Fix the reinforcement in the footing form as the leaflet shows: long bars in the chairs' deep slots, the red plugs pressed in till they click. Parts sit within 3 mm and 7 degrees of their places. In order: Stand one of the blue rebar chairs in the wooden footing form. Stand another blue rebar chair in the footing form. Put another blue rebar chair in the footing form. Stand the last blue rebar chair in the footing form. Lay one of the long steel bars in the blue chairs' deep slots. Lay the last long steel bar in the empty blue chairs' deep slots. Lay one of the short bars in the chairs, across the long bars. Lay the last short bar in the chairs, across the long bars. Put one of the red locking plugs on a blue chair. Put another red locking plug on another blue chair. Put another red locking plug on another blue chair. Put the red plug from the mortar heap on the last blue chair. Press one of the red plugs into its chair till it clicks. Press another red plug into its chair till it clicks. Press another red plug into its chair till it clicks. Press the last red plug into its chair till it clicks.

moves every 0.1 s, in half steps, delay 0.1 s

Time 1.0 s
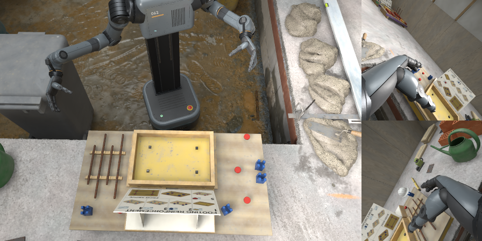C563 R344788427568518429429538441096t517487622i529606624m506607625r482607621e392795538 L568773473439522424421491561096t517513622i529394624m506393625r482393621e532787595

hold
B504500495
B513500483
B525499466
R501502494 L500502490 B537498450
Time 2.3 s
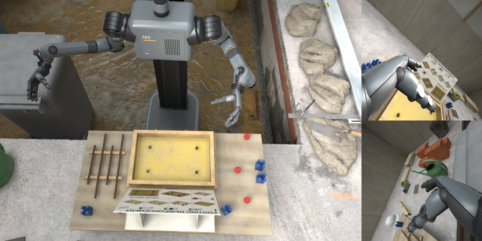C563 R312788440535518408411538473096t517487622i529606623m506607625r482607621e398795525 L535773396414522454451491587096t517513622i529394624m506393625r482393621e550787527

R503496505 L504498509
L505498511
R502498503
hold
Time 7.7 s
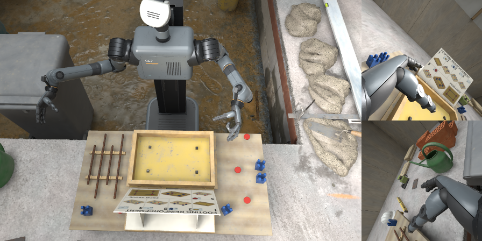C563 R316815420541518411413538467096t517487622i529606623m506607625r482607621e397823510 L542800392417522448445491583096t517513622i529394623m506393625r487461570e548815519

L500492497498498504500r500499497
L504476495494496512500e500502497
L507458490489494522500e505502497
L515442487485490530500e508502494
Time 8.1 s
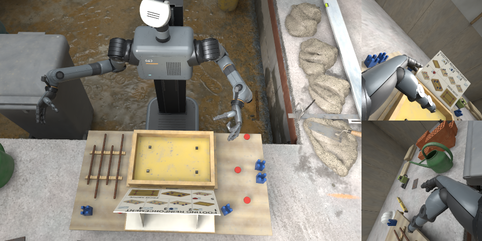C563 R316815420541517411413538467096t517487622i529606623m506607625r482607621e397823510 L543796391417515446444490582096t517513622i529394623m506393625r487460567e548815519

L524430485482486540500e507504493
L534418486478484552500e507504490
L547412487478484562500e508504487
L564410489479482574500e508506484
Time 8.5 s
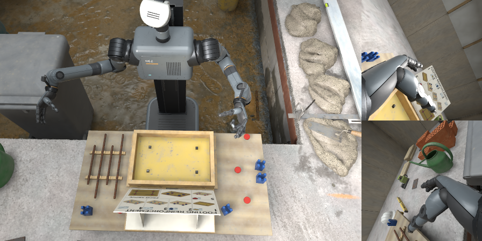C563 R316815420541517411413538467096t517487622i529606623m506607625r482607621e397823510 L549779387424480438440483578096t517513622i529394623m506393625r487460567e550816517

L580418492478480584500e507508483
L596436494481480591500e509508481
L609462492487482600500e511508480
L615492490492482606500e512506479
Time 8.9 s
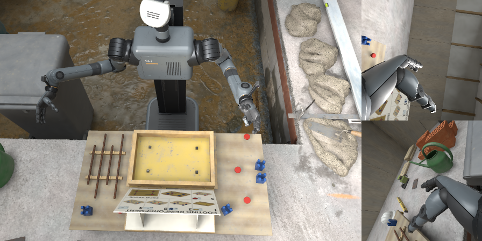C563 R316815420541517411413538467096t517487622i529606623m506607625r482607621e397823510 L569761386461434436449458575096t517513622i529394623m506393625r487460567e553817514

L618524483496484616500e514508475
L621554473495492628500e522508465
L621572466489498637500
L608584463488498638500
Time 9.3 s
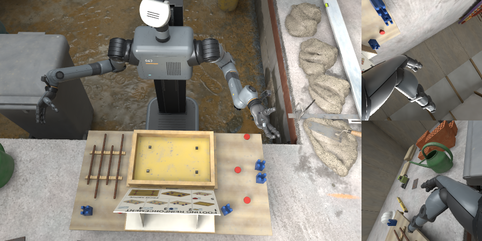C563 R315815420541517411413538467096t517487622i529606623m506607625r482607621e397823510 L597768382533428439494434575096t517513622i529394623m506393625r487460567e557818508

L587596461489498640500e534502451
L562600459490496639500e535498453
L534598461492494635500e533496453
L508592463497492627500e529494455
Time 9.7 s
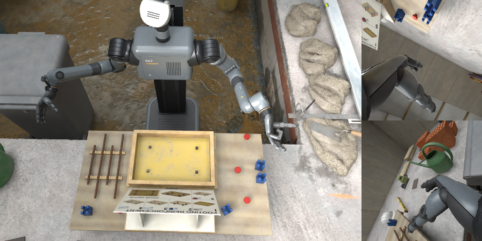C563 R316815420541517411413538467096t517487622i529606623m506607625r482607621e397823510 L616790373582487445549467581096t517513622i529394623m506393625r487460567e563819498

L487580465501492619500e529492458
L473564468502492611500e527492459
L460550474505492601500e524492461
L453536479510492591500e520490466
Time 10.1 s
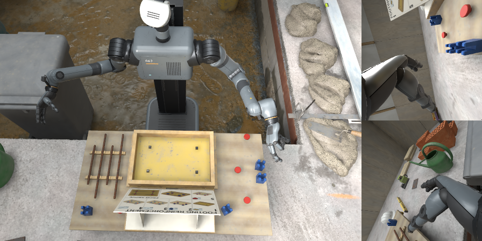C563 R316815420541517411413538467096t517487622i529606623m506607625r482607621e397823510 L612809366566556450552514584096t517513622i529394623m506393625r487460567e569818488

L451524483510494581500e519490467
L455514488511494571500e515490472
L460506492512496558500e513492476
L467500494510498545500e512492482
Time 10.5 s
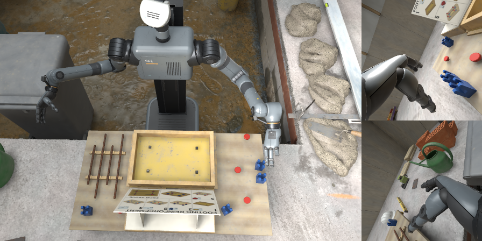C563 R316815420541518411413538467096t517487622i529606623m506607625r482607621e397823510 L600815363526587458534532589096t517513622i529394623m506393625r487460567e573816482

L473500497509498533500e508496487
L483498497505498521500e504496492
L492498499
L497500500501500502500
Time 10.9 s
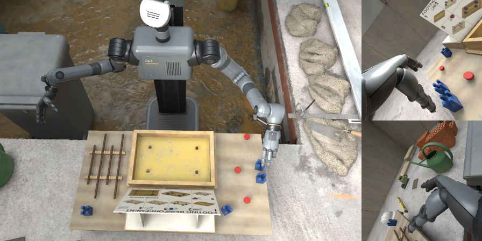C563 R316815420541518411413538467096t517487622i529606623m506607625r482607621e397823510 L595815362507593463525534591096t517513622i529394623m506393625r487460567e575815479

hold
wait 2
Rr501492501
Rr503463497
Rr505437472
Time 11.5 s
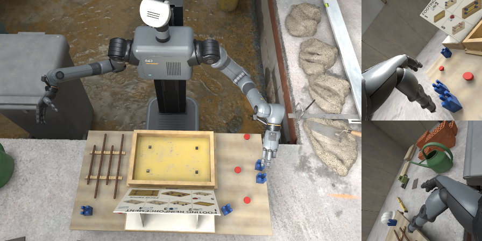C563 R316815420541518411413538467096t517487622i529606623m506607625r482605621e397823510 L594815362507593463525534591096t517513622i529394623m506393625r487460567e575815478

Rr504445451
Rr502470454
Rr500493473
hold
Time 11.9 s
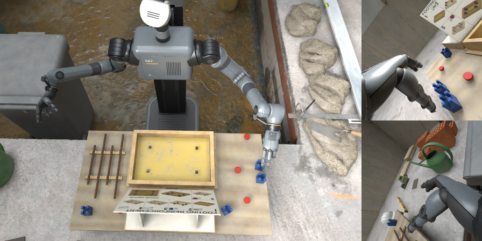C563 R316815420541518411413538467096t517487622i529606623m506607625r487541579e397823510 L594815362507593463525534591096t517513622i529394623m506393625r487460567e575815479

Rr500500494
R502500496501498502500t500505502i499495501m500494500 L500506500t500495502i499505501m500506500
R506500488501496504500t500511502i499489501m500489500 L503514500t500489502i499511501m500511500
R512502475501494512500t500511502i499489501m500488500 L503524500t500489502i499511501m500512500
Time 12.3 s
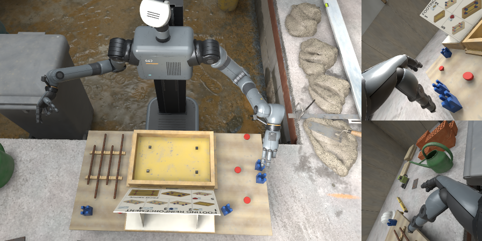C563 R316815420542518411413538467096t517488622i529605624m506606625r487540568e396823510 L594816362507593463525534591096t517512622i529395624m506394625r487460567e575815479

R518502460503492518500t500510500i499488500m500488500 L502528499t500490500i499512500m500512500
R525502446505488524500t500510500i499488500m500488500 L502528499t500490500i499512500m500512500
R532502434505484528500t500510500i500496500m500490500 L502530499t500490500i500505500m500510500
R535504429505482531500t500505500i500496500m500495500 L502530499t500495500i500505500m500505500
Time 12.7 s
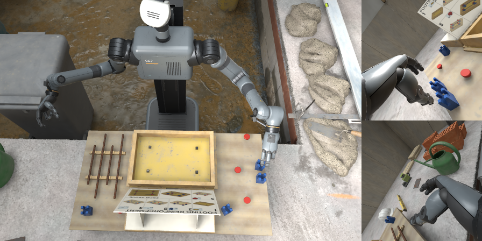C563 R320816412545525414412527462072t517502624i527589625m506591625r487540567e396824507 L595821362507593464525534591072t517498624i527411625m506410625r487460567e573816480

R535504429506484533500t500504500i500497500m500497500 L501528502t500496500m500503500
R536504426506484533500t500500499i500499500m500499500 L501528502t499500500i500501500m500501500
R537502425505482531500t500507500i500497500m500496500r500500498 L503530500t500493500i500503500m500504500r500500499
R537502427506482530500t499500500i500500499m500499500r500501500 L502530499t500501500i500500499m500501500r500500501
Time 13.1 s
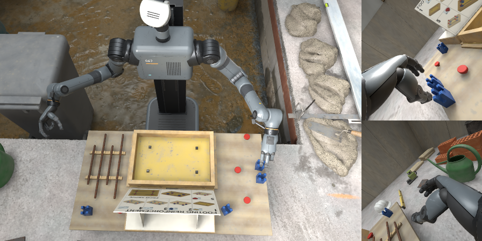C563 R327817396548540422413508451061t517508624i527585625m506585625r487540567e392825502 L595828362507593463525534591060t517492624i527415625m506415625r487460567e571817481

R537504427507484531500t500508500i500495500m500496499r500500499 L502528499t500493500i500504500m500504500r500500499
R536504426506484533500t500499500i500500501m500501500r500500501 L503528500t500501500i500499500m500499500r500500501
R537504427505482531500i500500501 L502528499
R539504426505482531500i500502500 L500532500i500499500
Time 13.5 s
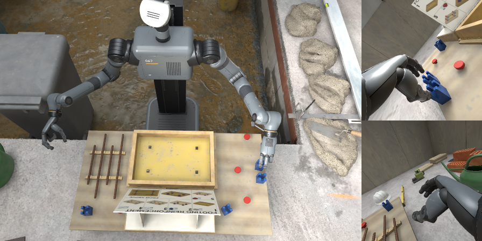C563 R335819381546554430420491440053t517513624i527582625m506582624r487540566e388825495 L596834362507593464525534591054t517488624i527417625m506418625r487460566e570818482

R537504427505484531500 L500540500
R537502427505484531500 L500540500t500495500i499506500m500506500
R537502427506482533500 L500536500t500489500i499511500m500512500
R539504426506482533500 L500526500t500489500i499512500m500512500
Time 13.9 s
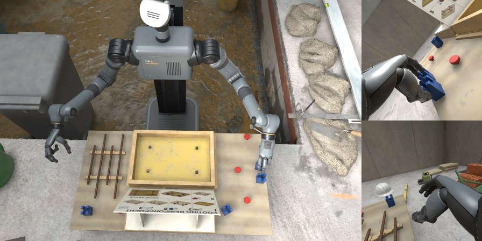C563 R343820365541567438433476430057t517510624i527584625m506584625r487540567e383824485 L596842362507593464525534591056t517490624i527417625m506417625r487460567e568819482

R539504426505484531500 Lt500490500i499512500m500512500
R540504428505484531500 Lt500490500i500505500m500505500
R538504429505482531500 Lt500501500i500501500m500501500
R538504429505482531500 Lt500494498i500503499m500503498r500500499
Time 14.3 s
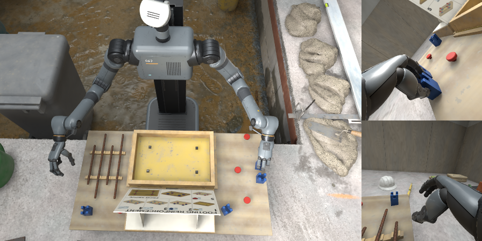C563 R351821349531579446450465421058t517510624i527584625m506584625r487540567e379822474 L596845362507593463525534591033t517480624i526430625m506430625r487460567e567820482

R537504427506484533500 Lt501487496i499507498m500507497r500500497
R540504428506484533500 Lt502480495i499510498m500510497
R540504428505482531500 L500500500r500500497
R538504429505482531500 Lt502481495i499510498m500510497r500500497
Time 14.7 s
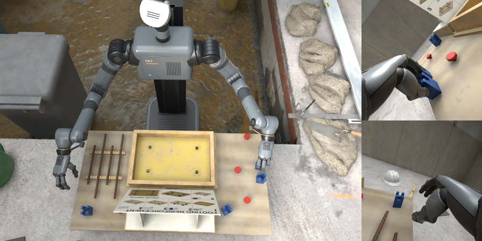C563 R359823333517587453470460414058t517510624i527584625m506584625r487540567e376818460 L596845362508593464525534591030t517478623i526431624m506431624r487460565e567820482

R537504427505484531500 Lm500510497r500500497
R540506428505484531500 L500494500t502480495r500500497
R541508430505482531500 L500480500r500500497
R535514436504484529500 L501458502e505498497
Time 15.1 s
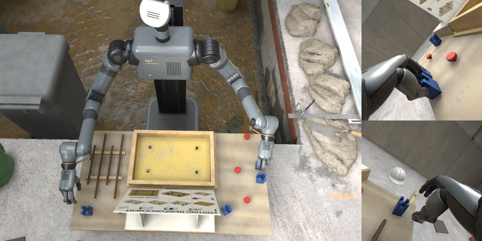C563 R367824317502591459491459409058t517510624i527584625m506584625r487540567e377812446 L596845362507593464525534591029t517478623i525432624m506432624r487460561e567820482

R530524445503486525500 L501436502r500499497
R522532462503490518500 L491416501498504501500
R510532483 L476404507498512501500
R502524496 L455422517500522500500r500499499
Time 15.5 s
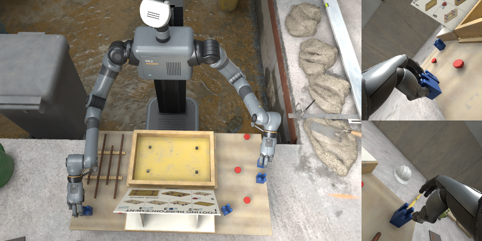C563 R373829305490592461508462408058t517510624i527584625m506584625r487540567e380807434 L595832362507593463526534590029t516478623i525433624m506432624r487459558e570818482

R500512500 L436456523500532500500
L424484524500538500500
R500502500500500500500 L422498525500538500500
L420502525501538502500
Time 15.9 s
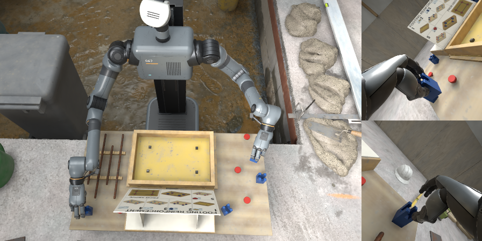C563 R374833305489591461509462408058t517510624i527584625m506584625r487540567e382807434 L582821366499593462545534583029t516478623i525433624m506432624r487458557e574815484

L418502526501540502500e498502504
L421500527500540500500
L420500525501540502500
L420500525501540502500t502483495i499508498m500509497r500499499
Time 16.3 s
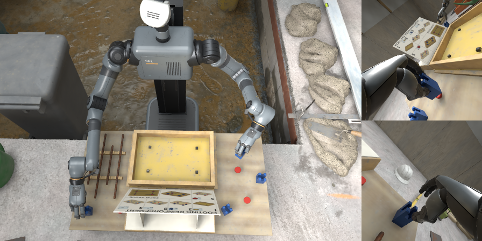C563 R374833305489591461509462408058t517510624i527584625m506584625r487540567e381807434 L565821372489593464566534567023t517474623i525435624m506434624r487458557e574815485

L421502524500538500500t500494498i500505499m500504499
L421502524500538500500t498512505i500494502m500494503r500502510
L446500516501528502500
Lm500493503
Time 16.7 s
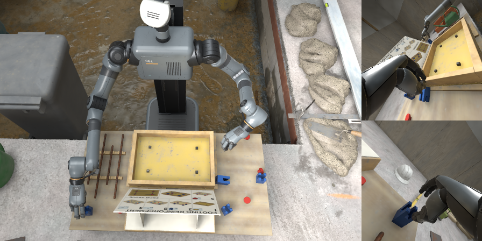C563 R374833305489591461509462408058t517510624i527584625m506584625r487540567e381807434 L547821377479593469583534545001t518459619i525442622m506442621r487458558e575814484

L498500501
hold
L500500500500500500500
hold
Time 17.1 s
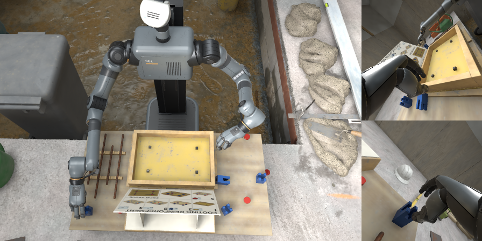C563 R374833305489591461509462408058t517510624i527584625m506584625r487540567e381807434 L544821378477593471585534540019t517471624i525435624m506435624r487460567e575814483

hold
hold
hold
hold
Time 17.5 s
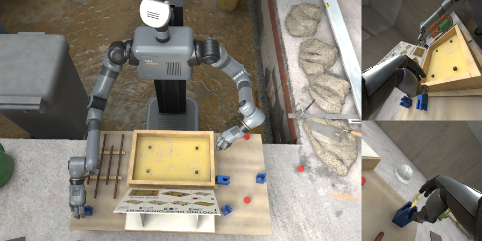C563 R374833305489591461509462408058t517510624i527584625m506584625r487540567e381807434 L544821378477593471585534540019t517471624i525435624m506435624r487460567e575814483

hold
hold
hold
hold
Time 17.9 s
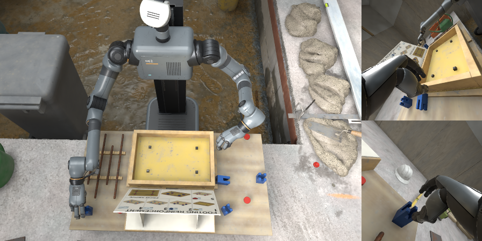C563 R374833305489591461509462408058t517510624i527584625m506584625r487540567e381807434 L544821378477593471585534540019t517471624i525435624m506435624r487460567e575814483

hold
L499500496502498503500t500505500i500495500m500495500
L500500490505494507500t500511500i501490500m500490500
L502502482508488511500t500516500i501485500m500485500
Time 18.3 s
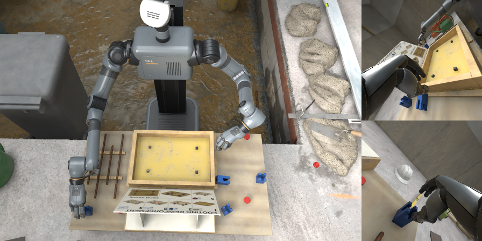C563 R374833305489591461509462408058t517510624i527584625m506584625r487540567e381807434 L544821378476593471584535542024t517473624i525433624m506433624r487460567e575814482

L503502476510484515500t500513500i501487500m500487500
L503502469513480518500
L503504463515478521500t500504500
L504504460517476525500
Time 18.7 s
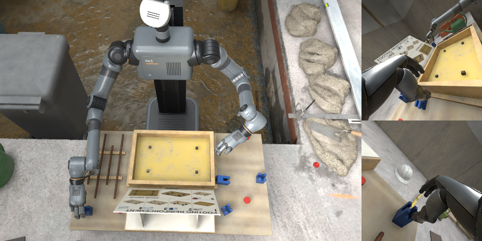C563 R374833305489591461509462408058t517510624i527584625m506584625r487540567e381807434 L544822372468592476573540555052t516487624i527418624m506418624r487460567e574815479

L503504463517476525500
L503504463515476524500
L503504463516476523500
L502504462516476523500
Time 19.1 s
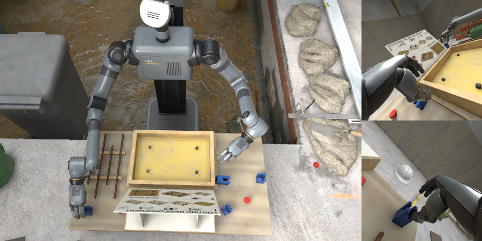C563 R374833305489591461509462408058t517510624i527584625m506584625r487540567e381807434 L545823364455587480554544572054t516489624i527418624m506418624r487460567e572817474

L502504462516476523500
L503504463516476523500
L503504463516474523500
L503504463516474523500
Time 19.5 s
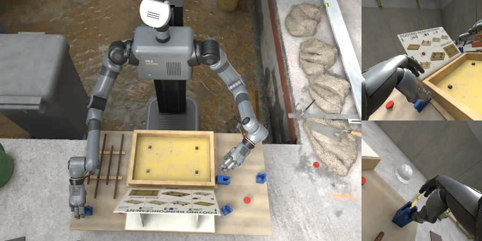C563 R374833305489591461509462408058t517510624i527584625m506584625r487540567e381807434 L545823356444581482532541585054t516489624i527418624m506418624r487460567e569819469

L503504463516476523500
L502506464515476524500
L502506464516476523500
L502504464516476523500
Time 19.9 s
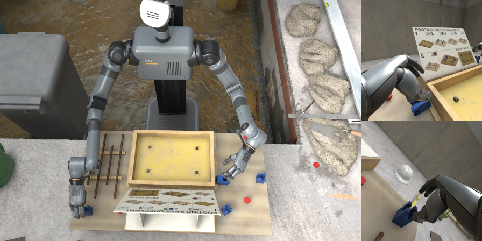C563 R374833305489591461509462408058t517510624i527584625m506584625r487540567e381807434 L545825348433572480508534594054t516489624i527418624m506418624r487460567e566821465

L503508466515476521500
L503520469514478520500
L502530474512482516500
L501532484507490510500
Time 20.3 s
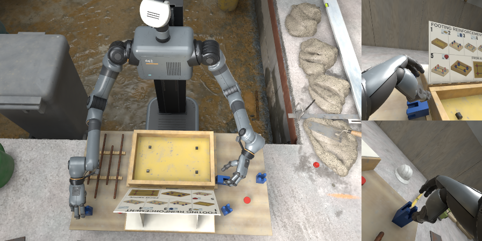C563 R374833305489591461509462408058t517510624i527584625m506584625r487540567e381807434 L545827340426563476488522597054t516489624i527418624m506418624r487460567e562822461

L501530494502496503500
L500520500
L500508500
L500502500
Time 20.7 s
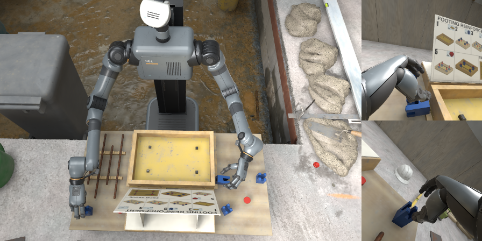C563 R374833305489591461509462408058t517510624i527584625m506584625r487540567e381807434 L546832339425561475484520597054t516489624i527418624m506418624r487460567e560823461

hold
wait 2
L501502504499502498500
L503504508497504495500
L504508512495506489500
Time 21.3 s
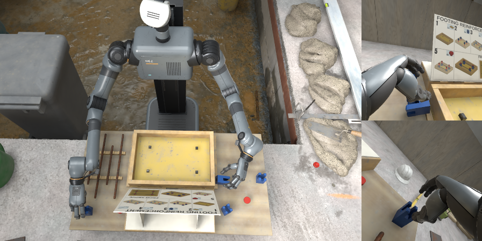C563 R374833305489591461509462408058t517510624i527584625m506584625r487540567e381807434 L546833339425562476486521597054t516489624i527418624m506418624r487460567e560823461

L503512518491508484500
L503514522489512481500
L505516524489514481500
L505522521490512483500
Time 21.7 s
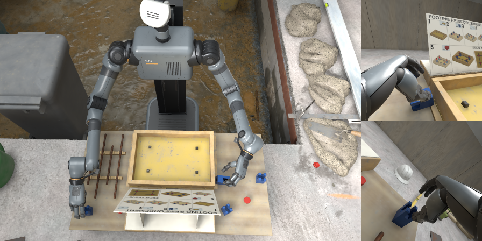C563 R374833305489591461509462408058t517510624i527584625m506584625r487540567e381807434 L547836343432569476496529596054t516489624i527418624m506418624r487460567e561823464

L502526516494508487500
L501532509497504492500
L500538503t500497499i500503500m500503500
L500534500t500491499i499509500m500508500
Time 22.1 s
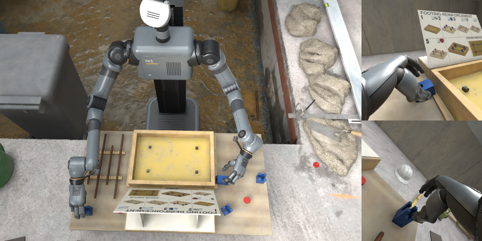C563 R374833305489591461509462408058t517510624i527584625m506584625r487540567e381807434 L547842346436574477503532595054t516489624i527418624m506418624r487460567e562823467

L500526500t500487500i499512500m500512500
L500514500t500489500i499512500m500512500
Lt500490500i499509500m500511500
Lt501498500i500501500m500504499
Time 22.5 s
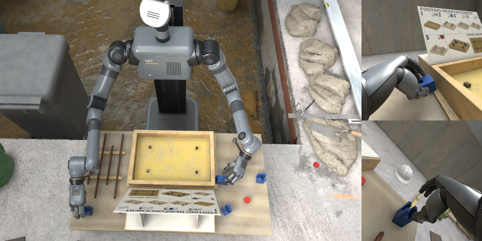C563 R374832305489591461509462408058t517510624i527584625m506584625r487540567e381807434 L547846346436573476503534594032t516476623i526431624m506425625r487460567e561824467

Lt501492498i500504499m500509497r500500497
Lt502485496i499507498m500513496
Lt501483495i499509498m500514496r500500497
Lt501488497r500500497
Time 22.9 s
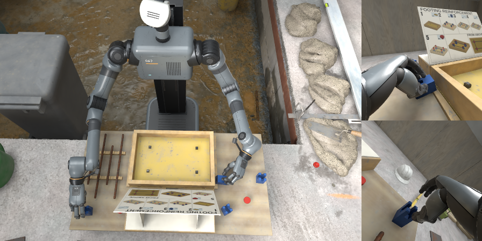C563 R374833305489591461509462408058t517510624i527584625m506584625r487540567e381807434 L547846346436573475503534594016t518466621i525437623m506429624r487459564e561824467

Lt500495499m500509499r500500497
Lt500496499r500500497
Lt499498500i500503500m500504500r500500497
Lt499499500
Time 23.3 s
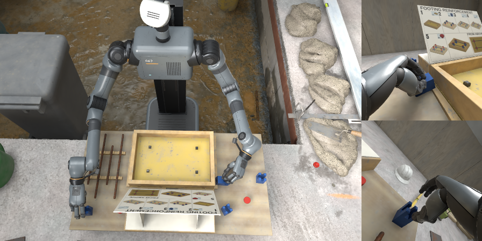C563 R374833305489591461509462408058t517510624i527584625m506584625r487540567e381807434 L547847346436573476503533594001t519457619i525441622m506439622r487459561e561824467

L500502500t499503502i500501501m500502501r500499497
L500492500t498507503i500498501m500500501
L500476500m500501501r500499499
L498450501t499507502i500495501m500498501
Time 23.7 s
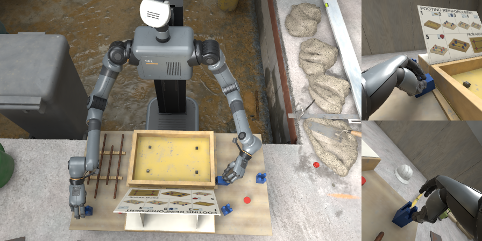C563 R374833305489591461509462408058t517510624i527584625m506584625r487540567e381807434 L547845346436574477503532595004t518461621i525442623m506440623r487459558e561823467

L496428501499502498500t499509502i501493501m500495501r500501509
L490426500497510492500
L490456500497512492500r500502507
L496486501r500500503
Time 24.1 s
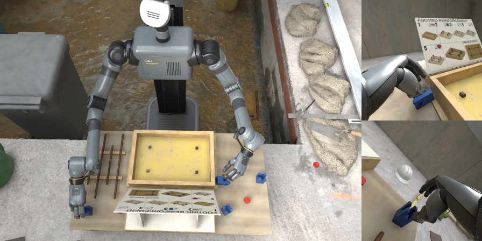C563 R374833305489591461509462408058t517510624i527584625m506584625r487540567e381807434 L546832346438575478508534594018t517470624i525435624m506435624r487460565e565821466

Lr500500501
Lt500501500
L500502497501498502500t500507500i501494500m500494500
L503504493503496505500t500512500i501489500m500488500
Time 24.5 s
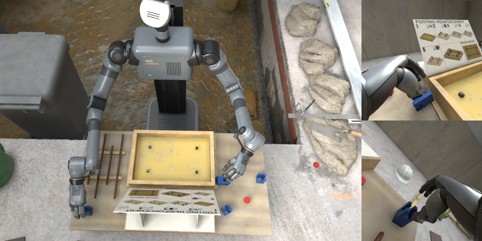C563 R374833305489591461509462408058t517510624i527584625m506584625r487540567e381807434 L546831346438576479509534594020t517471624i525434624m506435624r487460567e565821465

L505508487504492509500t500516500i501484500m500484500
L508512480506486513500
L512518475510482517500
L512522469509478520500i500498500
